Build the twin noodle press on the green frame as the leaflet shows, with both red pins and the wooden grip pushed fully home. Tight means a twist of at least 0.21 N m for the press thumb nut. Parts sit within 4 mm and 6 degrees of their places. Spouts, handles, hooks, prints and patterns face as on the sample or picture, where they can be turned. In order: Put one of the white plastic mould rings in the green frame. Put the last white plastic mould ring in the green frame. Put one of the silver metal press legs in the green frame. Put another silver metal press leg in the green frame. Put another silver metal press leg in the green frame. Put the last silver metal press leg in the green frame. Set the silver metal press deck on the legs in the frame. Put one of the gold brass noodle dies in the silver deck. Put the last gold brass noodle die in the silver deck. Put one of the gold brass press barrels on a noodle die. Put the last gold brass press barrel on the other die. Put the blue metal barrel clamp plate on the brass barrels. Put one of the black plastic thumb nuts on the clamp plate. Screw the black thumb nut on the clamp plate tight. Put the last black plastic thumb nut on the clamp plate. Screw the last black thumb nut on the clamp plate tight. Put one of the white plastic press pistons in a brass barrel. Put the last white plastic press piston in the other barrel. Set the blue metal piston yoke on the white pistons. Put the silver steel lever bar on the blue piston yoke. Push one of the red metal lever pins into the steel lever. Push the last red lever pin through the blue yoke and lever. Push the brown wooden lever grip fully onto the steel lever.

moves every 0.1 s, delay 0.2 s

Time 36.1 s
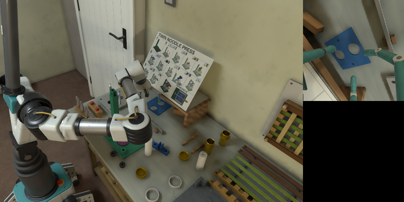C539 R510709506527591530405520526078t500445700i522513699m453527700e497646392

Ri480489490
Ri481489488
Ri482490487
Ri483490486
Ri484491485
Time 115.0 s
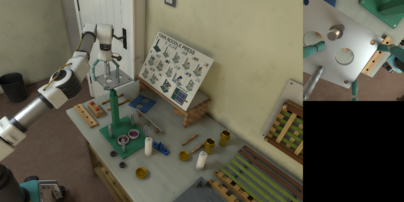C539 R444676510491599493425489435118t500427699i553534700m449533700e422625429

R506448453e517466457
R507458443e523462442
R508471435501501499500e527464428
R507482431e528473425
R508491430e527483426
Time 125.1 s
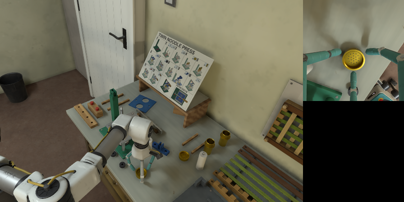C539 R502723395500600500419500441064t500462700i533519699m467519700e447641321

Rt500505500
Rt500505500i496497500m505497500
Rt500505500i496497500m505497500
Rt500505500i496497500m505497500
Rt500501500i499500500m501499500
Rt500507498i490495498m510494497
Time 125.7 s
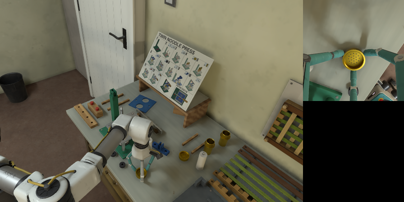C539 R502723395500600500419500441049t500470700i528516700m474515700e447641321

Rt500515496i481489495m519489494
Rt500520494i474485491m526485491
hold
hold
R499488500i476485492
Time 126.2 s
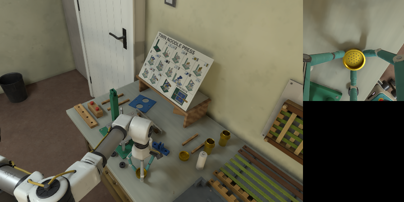C539 R502723395500600500419500441046t500472699i526516699m475514699e447641321

R499475500500501500500
R499457500500502500500
R498443501500503500500e496479503
R498433502500504500500e496475506
R497429503500505500500e497474509
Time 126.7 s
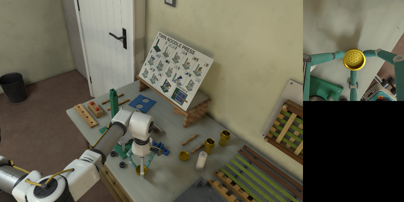C539 R503715395500600500418500442045t500472699i526516699m475515700e446639321

R495429506500505500500e497474512
R493431511500506500500e498472516
R488434521500506500500
R483439531500507500500
R478451543499507500500i476484491m526486491
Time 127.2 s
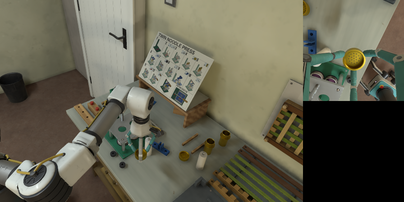C539 R501687397500600501414501448045t500472699i526516699m475515700e444628324

R475464551499506500500e504477537
R471477558499506500500e504481538
R469487561500505500500e504482540
R470493564501505500500e504486541
R474497565501505500500e505489546
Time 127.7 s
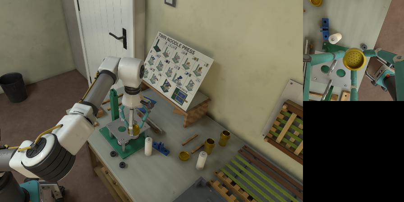C539 R490670418500600500410500457045t500472699i527515699m476515699e445615340

R483498566501506500500e506493553
R493501565500506500500e506498558
R507514555500506500500e507506553
R516530543500506500500
R517547526500506500500
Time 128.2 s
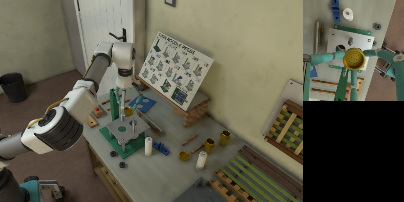C539 R483670442500600500407500464045t500472699i527515699m476515699e445612357

R512556515501505499500e513527510
R505550506501504499500e511524500
R500538502501503499500e508517499
R499521501t500517495i475485491m524485491
R498510501
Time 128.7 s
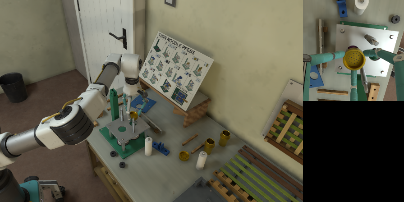C539 R489690452500600500404500471045t500472699i527515699m476515699e450620368

hold
hold
hold
R499503501499500500500
R499507502498500500500
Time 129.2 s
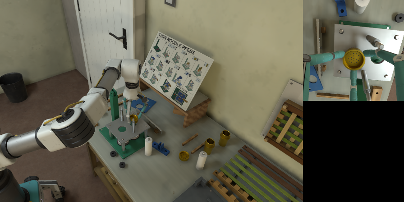C539 R489693452500600500404501472045t500472698i526515699m475514699e450621367

R499509502
R499508501
R499507500
R498506500
hold
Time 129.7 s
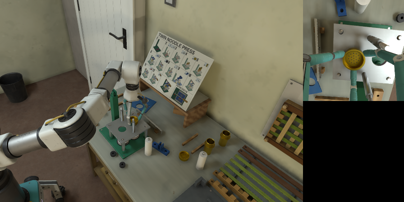C539 R489697452500600499404500472045t500472698i526515699m475514699e451623369

R498501501
hold
hold
R499499500t500509498i487492496m513493496
Rt500501500i500500501m500500501
Rt500499500i501501500m499500500
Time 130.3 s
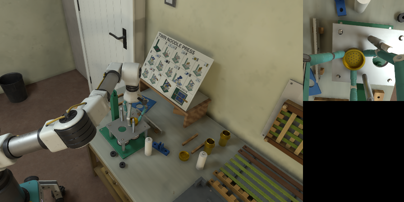C539 R489698452500600499404500472046t500471699i527515699m475514699e451624369

Rt500499500i501501500m499501500
Rt500498500i501501500m499501500
Rt500498500i502501500m498501500
Rt500495500i504502500m495503500
Ri503501500
hold
Rt500499501
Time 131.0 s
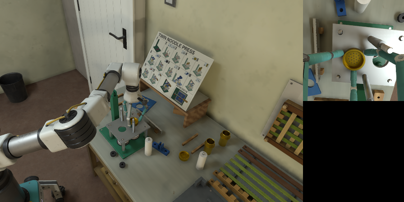C539 R489699452500600499404500472055t500467699i530518700m471517700e451624369

Rt500499501
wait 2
R498489501t500498500i501501500m498501500
R498477500e496490504
R498459498i501501500
R497446494
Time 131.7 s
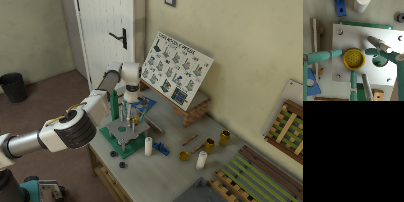C539 R489696452500600499404500472063t500462700i532518700m467519700e451623369

R495440485500499500500
R492441474e490479483
R489453459500498500500e491483466
R486467448e490488451
R487482439e492497443
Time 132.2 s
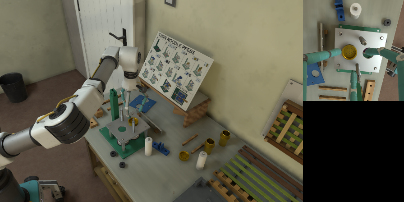C539 R487674445501600499404500471064t500461700i533519700m467520700e447614363

R490492435500499500500e492503441
R498497434e493510444
R505499434500498501500e492513448
R514499436e493515456
R521502438e494516463
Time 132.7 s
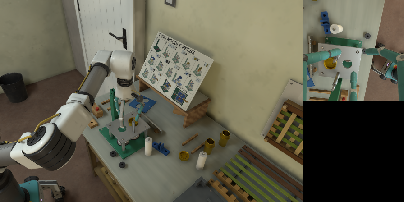C539 R486670421501600500405501470064t500461700i533519700m467520700e444613342

R526509442499499500500e496520468
R527519446e497522471
R522533457500498500500e500526475
R516544469e500525479
R509544483
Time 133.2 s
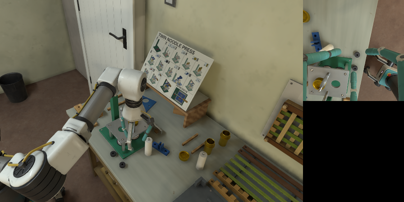C539 R497675394500600500405500467064t500461700i533519700m467520700e441622323

R504536492
R500521498
hold
hold
hold
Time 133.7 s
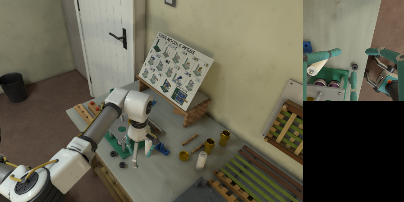C539 R500689390500600500406500466064t500461700i533519700m467520700e442628319

hold
B500499501
B501494506
B504485515
B507473526
R501501497500500500500 B509462536
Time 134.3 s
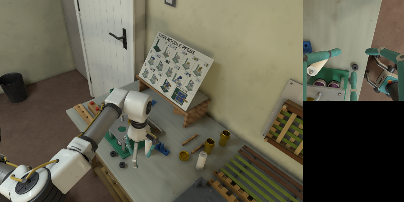C539 R500689391500600500406500465064t500461700i533519700m467520700e445628319

B512453544
B514447551
B516442557
B517439561
B518438562
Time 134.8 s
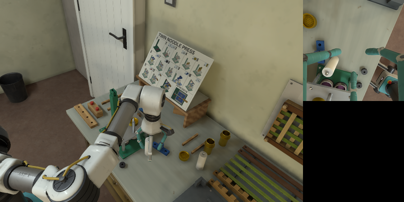C539 R516690402500600500413500451064t500461700i533519700m467520700e475629322

B518439561
B517441558
B515446554
R497497501 B513452547
B510460539
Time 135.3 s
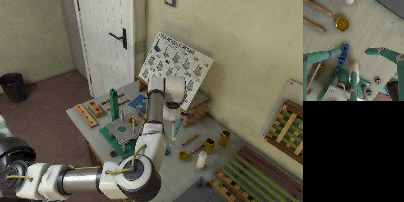C539 R533690420500600500425500434064t500461700i533519700m467520700e505628333

B508470530
B505480520
B502491509
hold
hold
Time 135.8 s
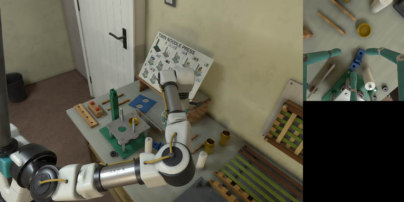C539 R542690434500600500435500424064t500461700i533519700m467520700e526628344

hold
hold
hold
hold
hold
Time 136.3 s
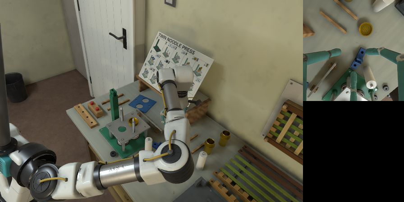C539 R541689435500600500435500424064t500461700i533519700m467520700e526628344

hold
hold
R503506495
R508515489
R516528480500499500500
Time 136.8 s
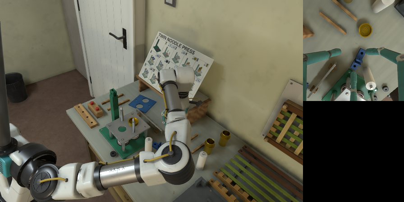C539 R541689434500600500435500424064t500461700i533519700m467520700e526628344

R521538473500498500500
R524545470500498500500e505525474
R523547470500498500500e503523474
R518541477
R512531484
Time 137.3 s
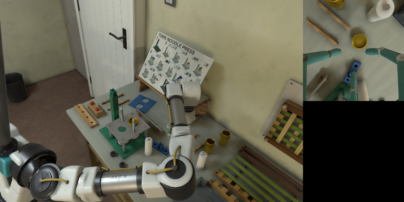C539 R551706425500600500437500423064t500461700i533519700m467520700e529637335

R506518491
R502508496
hold
hold
hold
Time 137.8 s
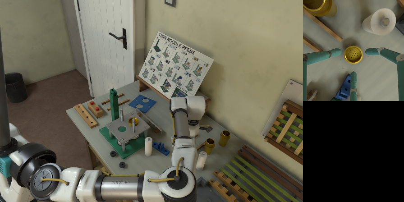C539 R554714420500600500437500422064t500461700i533519700m467520700e529641331

R498508501500499500500
R498516501
R499523501
R499522501
R499515500
hold
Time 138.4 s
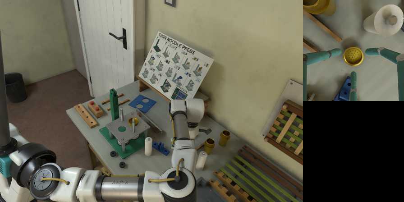C539 R554720421500600500438500422064t500461700i533519700m467520700e530643332

hold
hold
hold
Rt500505500i495497500m504497500
hold
Rt500505500i495497500m504497500
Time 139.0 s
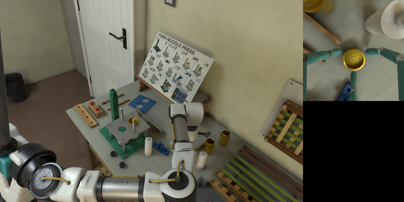C539 R554723421500600500438500422062t500463700i532518700m468519700e530644332

Rt500505500i495497500m505498500
Rt500505500i495497500m505498500
Rt500506500i499500500m505497500
Rt500505498i494497498m506496498
Rt500512496i484491495m515491495
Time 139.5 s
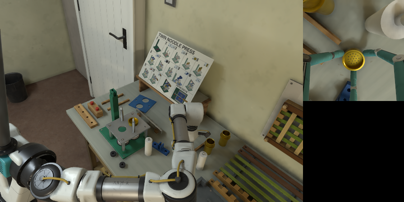C539 R554723421500600500438500422049t500470700i527515700m473516700e530644332

Rt500518494i475485491m523486492
Rt500519495i474484491m525486492
hold
hold
R498489499
R495478499
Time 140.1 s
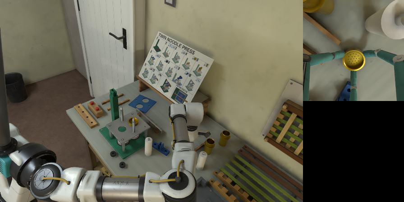C539 R554723421500600500438500422046t500472699i525515699m474515699e530644332

R481467496501498500500e497490491
R466462493500496500500
R451463489500495500500
R443468487500495500500
R439473487500494500500
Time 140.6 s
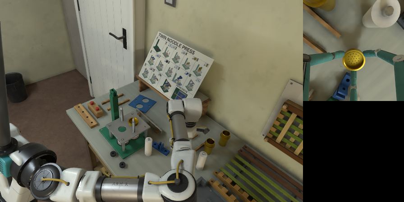C539 R548713419500600500440500420046t500472699i525515699m475515699e529641327

R437476486500494500500
R436478486499495500500e495494487
R435479486499495501500e496493490
R435480486499495501500e496491492
R435480486499495501500e497492495
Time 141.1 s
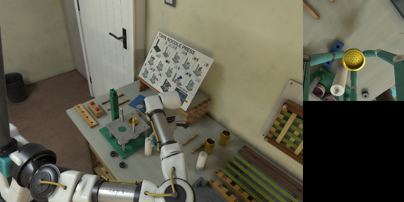C539 R523703413501600501446501416046t500472699i525515699m475515699e527639321

R435480486500495501500e496488498
R435480489500495501500
R436479497500494501500
R438479507499494501500
R447481525499493501500e497466541
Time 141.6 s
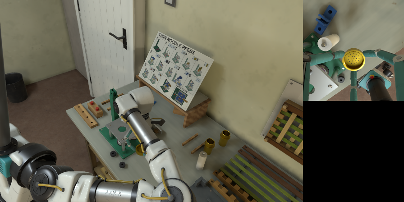C539 R496695407501600501453501412046t500472699i525515699m475515699e525632321

R458483541499493501500i475483491m525487491e495464552
R473486554500494501500
R484490562500494500500
R492498564500495500500
R495505561501495500500
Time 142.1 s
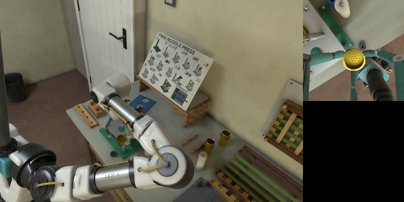C539 R478689417500600500460500408046t500471699i526515699m475516699e523620338

R497512546501495500500e497503541
R498516529501496500500e499506526
R499512514e501505510
Ri474485491m523486492
hold
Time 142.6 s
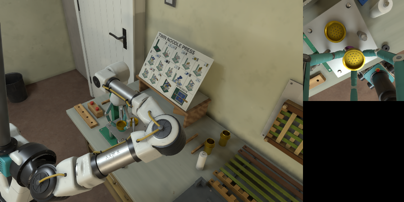C539 R476692439500600499467499406046t500471699i526514699m476516699e520617360

hold
hold
R498503501500500499500
R498507501500500498500
R498509501
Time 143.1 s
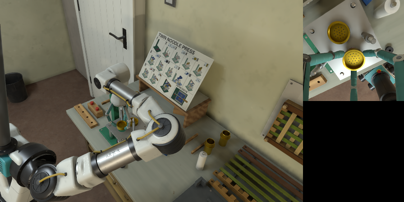C539 R476694441500600500468500405045t500471699i526515699m475515699e520618361

R499509501
R499507500
R498507500
hold
hold
